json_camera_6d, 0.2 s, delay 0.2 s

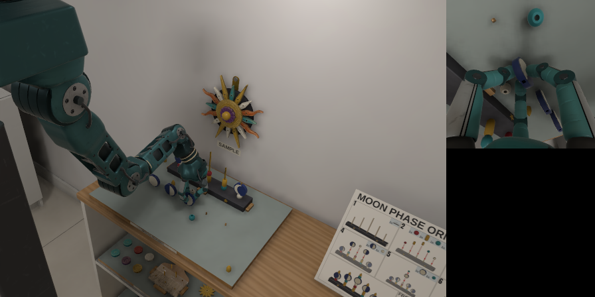R -117 166 1298, -13 85 52, -99 -15 -1, 15, tips 0 -15 151, 15 9 152, -12 7 151. Base. Camera 952, 8 -81 -58
{"arm": {"position": [-0.117, 0.166, 1.298], "rotation": [-0.064, 0.512, -0.857, -0.989, -0.145, -0.013], "gripper": 0.015, "thumb": [0.000, -0.015, 0.151], "index": [0.015, 0.009, 0.152], "middle": [-0.012, 0.007, 0.151]}, "base": [0.000, 0.000, 0.000]}

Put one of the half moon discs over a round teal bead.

{"arm": {"position": [-0.116, 0.155, 1.291], "rotation": [-0.064, 0.512, -0.856, -0.989, -0.145, -0.012], "gripper": 0.000, "thumb": [0.000, -0.012, 0.149], "index": [0.008, 0.005, 0.148], "middle": [-0.008, 0.004, 0.149]}, "base": [0.000, 0.000, 0.000]}
